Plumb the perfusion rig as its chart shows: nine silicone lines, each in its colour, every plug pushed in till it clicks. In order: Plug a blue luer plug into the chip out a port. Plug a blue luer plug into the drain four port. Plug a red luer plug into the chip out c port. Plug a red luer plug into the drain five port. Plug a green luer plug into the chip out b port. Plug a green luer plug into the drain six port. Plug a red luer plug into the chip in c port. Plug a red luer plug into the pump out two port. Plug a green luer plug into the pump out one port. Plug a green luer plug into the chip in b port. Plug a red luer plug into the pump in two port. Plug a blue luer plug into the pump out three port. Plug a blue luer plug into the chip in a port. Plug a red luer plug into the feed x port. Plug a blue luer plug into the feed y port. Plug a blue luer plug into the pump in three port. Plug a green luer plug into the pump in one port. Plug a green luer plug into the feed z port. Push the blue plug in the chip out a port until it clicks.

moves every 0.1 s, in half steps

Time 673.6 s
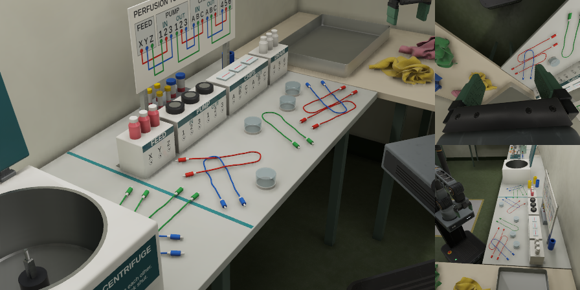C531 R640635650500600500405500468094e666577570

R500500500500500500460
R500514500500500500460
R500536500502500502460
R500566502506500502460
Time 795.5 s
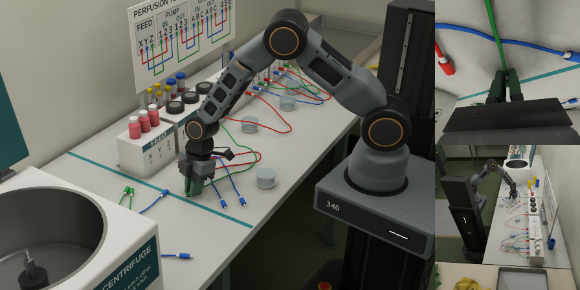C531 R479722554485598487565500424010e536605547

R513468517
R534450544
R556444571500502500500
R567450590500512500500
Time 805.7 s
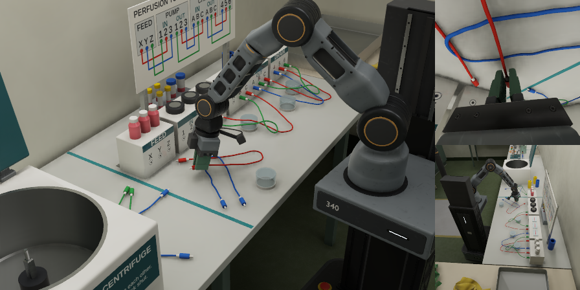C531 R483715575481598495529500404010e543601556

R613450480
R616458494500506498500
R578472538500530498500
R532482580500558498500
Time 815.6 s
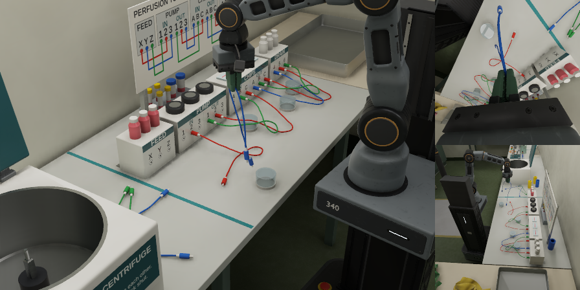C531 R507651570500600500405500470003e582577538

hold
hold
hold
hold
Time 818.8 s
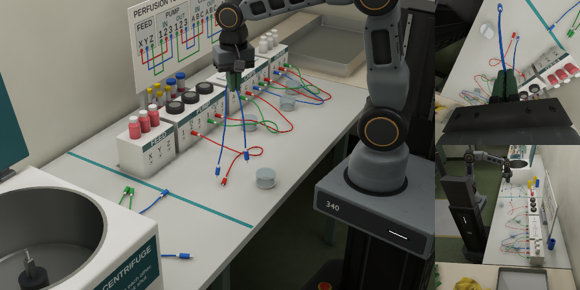C531 R507651570500600500405500470003e582577538

hold
hold
hold
hold
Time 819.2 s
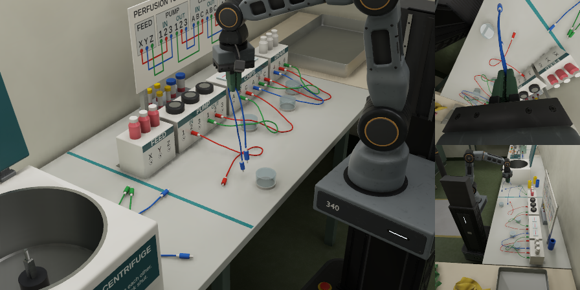C531 R507651570500600500405500470003e582577538

hold
hold
hold
hold
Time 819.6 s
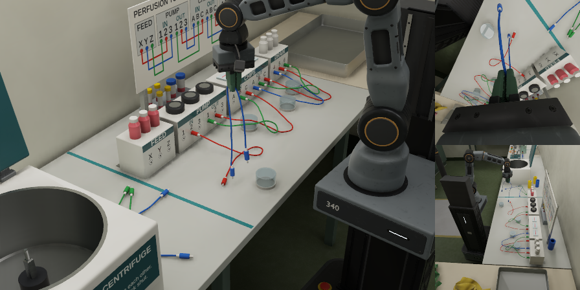C531 R507651570500600500405500470003e582577538

hold
hold
hold
hold
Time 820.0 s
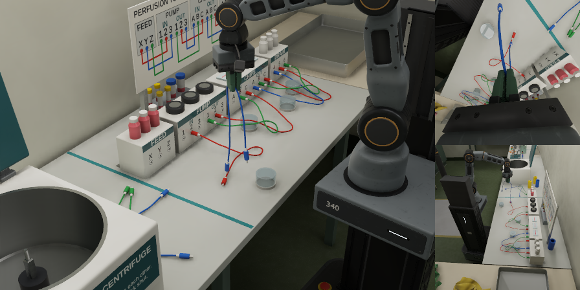C531 R507651570500600500405500470003e582577538

hold
hold
hold
hold
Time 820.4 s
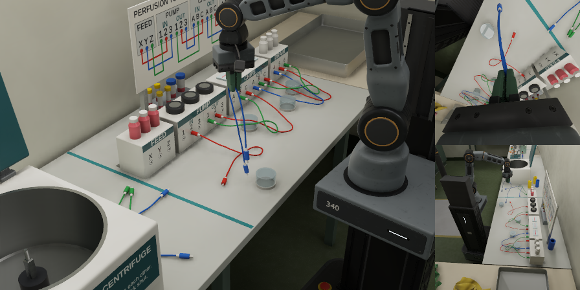C531 R507651570500600500405500470003e582577538

hold
hold
hold
hold
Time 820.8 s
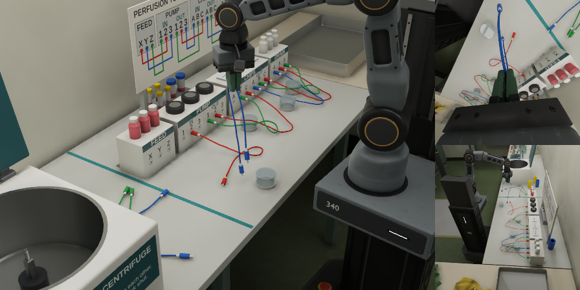C531 R507651570500600500405500470003e582577538

hold
hold
hold
hold
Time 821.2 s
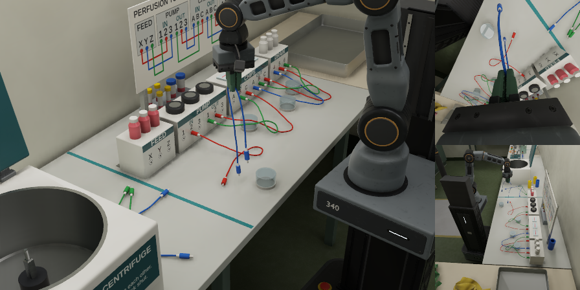C531 R507651570500600500405500470003e582577538

hold
hold
hold
hold
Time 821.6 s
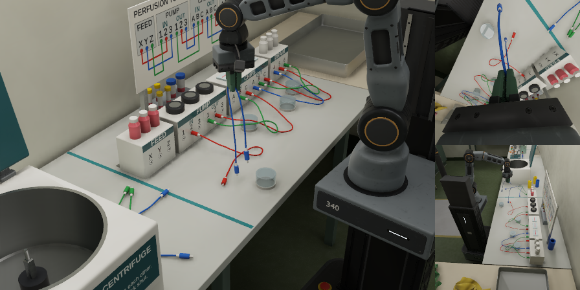C531 R507651570500600500405500470003e582577538

hold
hold
hold
hold
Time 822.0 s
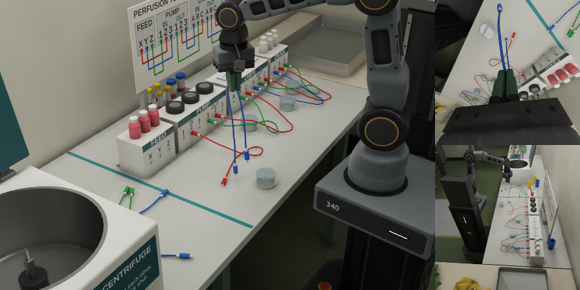C531 R507651570500600500405500470003e582577538

hold
hold
hold
hold
